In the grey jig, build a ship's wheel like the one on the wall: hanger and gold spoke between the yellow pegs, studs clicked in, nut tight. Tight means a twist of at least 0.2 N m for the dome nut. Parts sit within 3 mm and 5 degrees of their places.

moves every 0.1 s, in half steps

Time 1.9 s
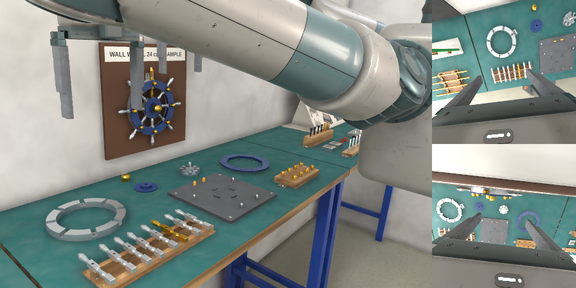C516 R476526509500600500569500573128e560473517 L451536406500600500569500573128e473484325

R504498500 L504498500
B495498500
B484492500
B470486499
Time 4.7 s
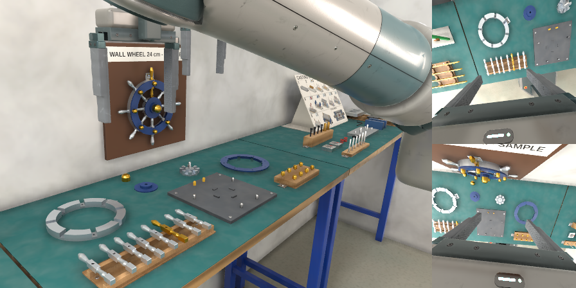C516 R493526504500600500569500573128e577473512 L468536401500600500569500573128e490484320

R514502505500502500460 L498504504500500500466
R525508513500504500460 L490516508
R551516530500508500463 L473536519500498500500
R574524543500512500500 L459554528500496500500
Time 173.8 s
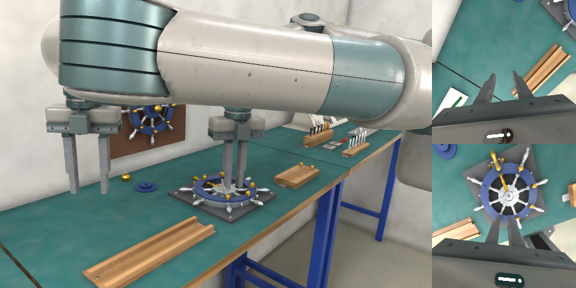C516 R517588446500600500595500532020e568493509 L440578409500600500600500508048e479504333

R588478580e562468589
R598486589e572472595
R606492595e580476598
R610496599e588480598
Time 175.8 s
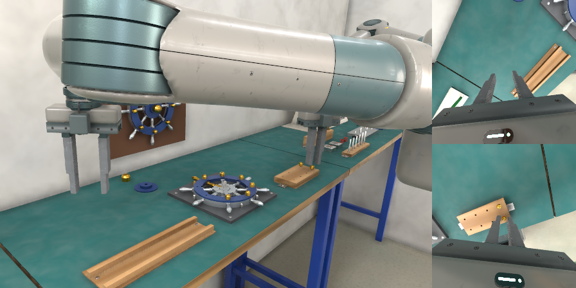C516 R584594508500600500594501533020e640492562 L440578409500600500600500508048e479504333

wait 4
R502506500
R502512498
R502520498
R500520500
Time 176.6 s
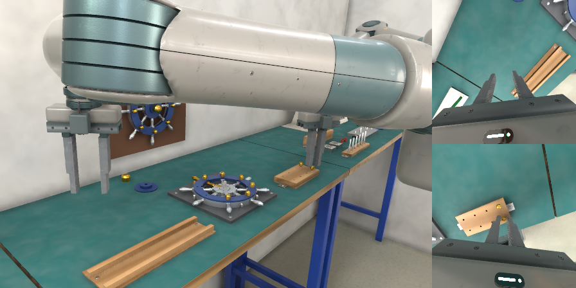C516 R584595508500600500594500533020e639493562 L440578409500600500600500508048e479504333

R502514500
hold
R502502500
R502500500500500500480
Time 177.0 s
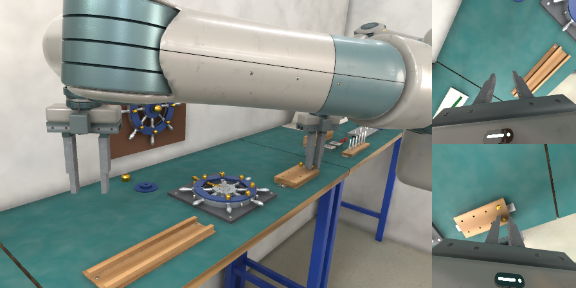C516 R584597508500600500594500533020e639495562 L440578409500600500600500508048e479504333

hold
hold
hold
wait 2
R502486500
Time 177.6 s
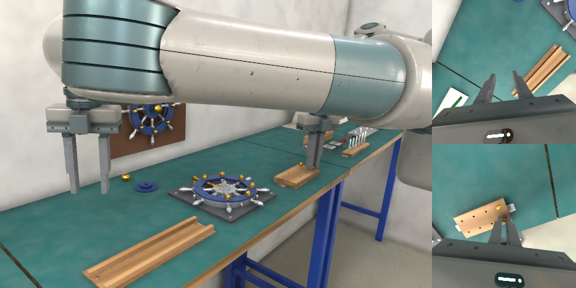C516 R584597508500600500594500533012e639495562 L440578409500600500600500508048e479504333

R500470500
R496450494
R487438487e489454485
R465436472
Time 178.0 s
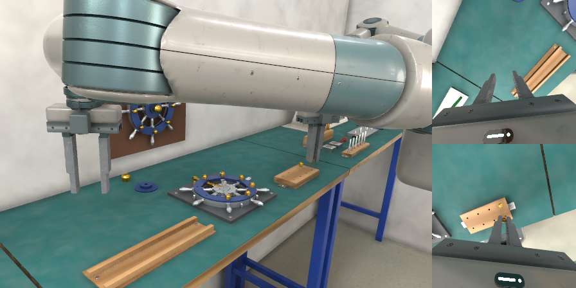C516 R582590507500600500594500533012e639490562 L440578409500600500600500508048e479504333

R444442457
R425456442
R409468432e386476451
R397480423e373482440
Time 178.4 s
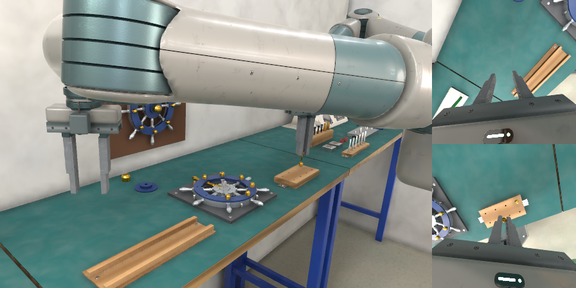C516 R572583500500600500594500533012e626484556 L440578409500600500600500508048e479504333

R390488417
R384494411
R382498410
R380500408500502502500
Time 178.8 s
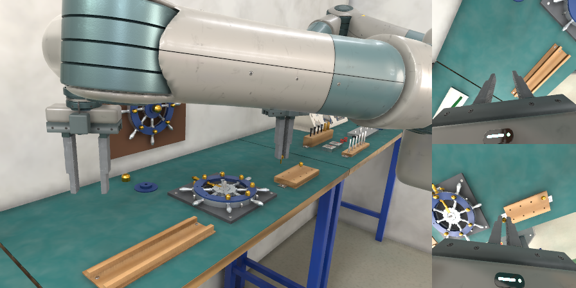C516 R550582484501600500594499533012e605483545 L440578409500600500600500508048e479504333

R380498410e384514413
R380498410e390516407
R382498410e396520403
R382498408e402528401
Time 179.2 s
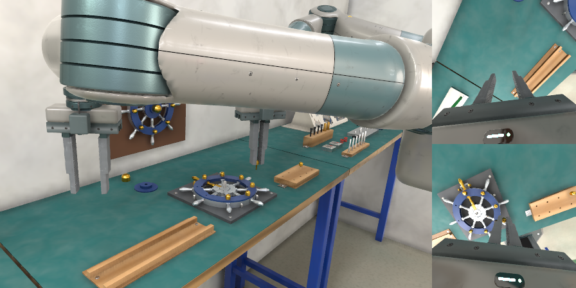C516 R530582470501600500595499532012e586486531 L440578409500600500600500508048e479504333

R382498410e407530396
R382502410e413534392
R382508412e417540386
R388518417e425544386
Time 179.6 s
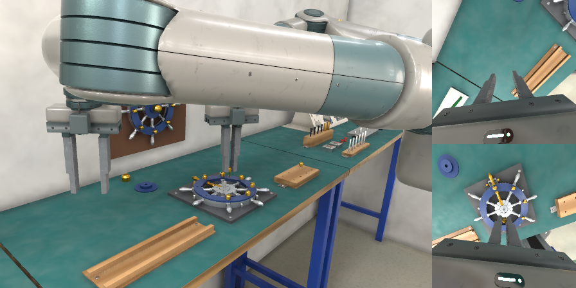C516 R511583456501600500595499532012e572490514 L440578409500600500600500508048e479504333

R401530427e435552395
R430536447
R459536470
R484526489
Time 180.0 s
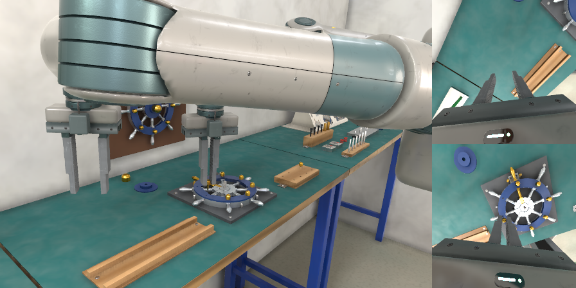C516 R499589447501600500595499532012e563497500 L440578409500600500600500508048e479504333

R496514498
hold
hold
hold
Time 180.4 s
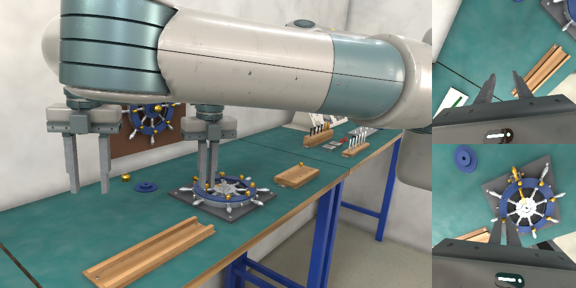C516 R499590447500600500595500532012e563499499 L440578409500600500600500507048e479504333

hold
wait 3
R504500500
R504506500
R502512500
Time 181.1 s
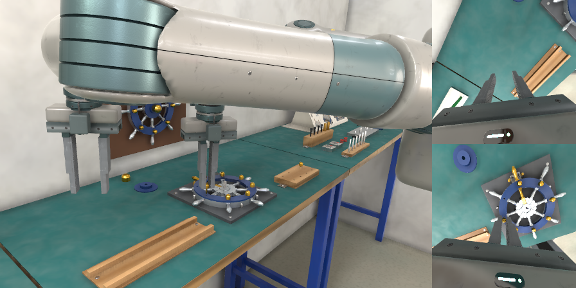C516 R499591447500600500595500532012e563499499 L440578409500600500600500508048e479504333

R502518500
R502522500
R504522500
R504516500
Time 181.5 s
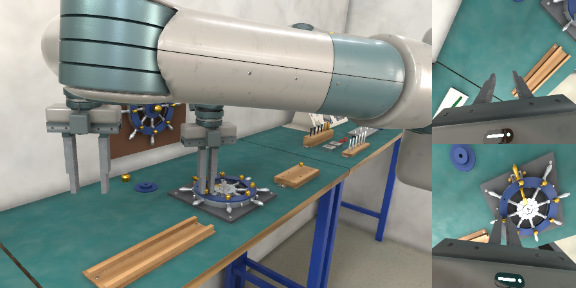C516 R499594447500600500595500532012e562501499 L440578409500600500600500508048e479504333

hold
hold
hold
hold
R502498500500500500510
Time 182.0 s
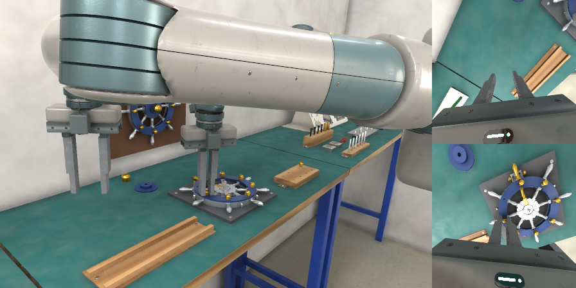C516 R499595447500600500595500532012e562502499 L440578409500600500600500508048e479504333

R502494500500500500508
R502484500
R506472502
R517458513
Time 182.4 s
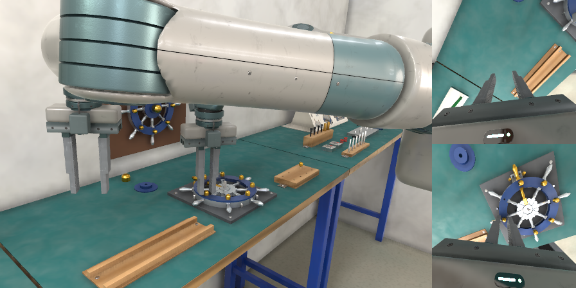C516 R499594447500600500595500532020e562501499 L440578409500600500600500508048e479504333

R533452528
R552454546
R569464559
R585476572
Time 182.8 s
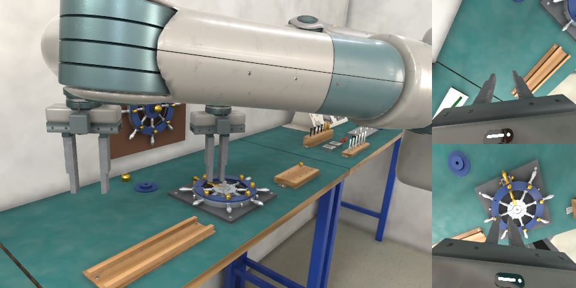C516 R505587453500600500595500532020e567495508 L440578409500600500600500508048e479504333

R594484580e562466591
R602492587
R604494591
R610496593
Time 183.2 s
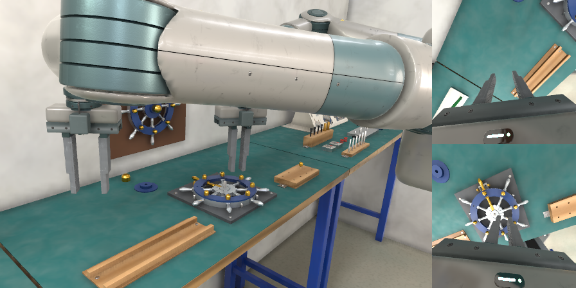C516 R519585465499600500595501532020e579489523 L440578409500600500600500508048e479504333

R610498595
R610498595
R610498595e600488587
R612498595e604488581
